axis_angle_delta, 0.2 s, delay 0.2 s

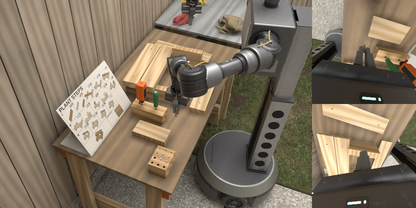R 423 -289 316, 1 0 -100, -97 -23 0, 0. L 419 316 181, 1 1 -100, 97 -23 0, 8. Base. Camera 319 1454 1338, 13 -70 -70, -98 -17 0

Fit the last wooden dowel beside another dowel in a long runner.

right position: 0.0 0.0 0.0; gripper: 0.0
left position: 0.9 -13.0 -1.0; rotation: -0.76 0.64 -0.14 0.3; gripper: 0.0
base: 0.0 0.0 0.0
